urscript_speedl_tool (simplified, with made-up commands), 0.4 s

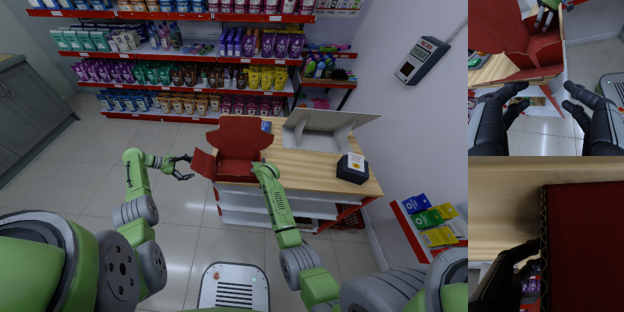R 142 736 509, 4 75 66, -100 -1 7, 3, tips 19 -5 144, 18 14 143, -18 15 143, -18 -4 144. L -220 696 466, 80 57 17, -1 30 -95, 55, tips 18 36 146, 18 -36 147, -18 -36 147, -18 36 146. Base. Head 4 52. Camera 1623, 0 78 62, 100 0 0

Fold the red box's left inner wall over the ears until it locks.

right: speedl(in_tool([0.000, 0.000, 0.000, 0.00, 0.00, 0.00]), a=5)
right: rq_move(254)
right: set_thumb([0.000, 0.000, 0.000])
right: set_index([0.000, 0.000, 0.000])
right: set_middle([0.000, 0.000, 0.000])
right: set_ring([0.000, 0.000, 0.000])
left: speedl(in_tool([0.052, -0.051, 0.021, -0.10, 0.07, 1.07]), a=5)
left: rq_move(143)
left: set_thumb([0.000, 0.000, 0.000])
left: set_index([0.000, 0.000, -0.003])
left: set_middle([0.000, 0.000, 0.000])
left: set_ring([0.000, 0.000, 0.000])
set_base([0.000, 0.000, 0.000])
set_head([0.00, 0.00])
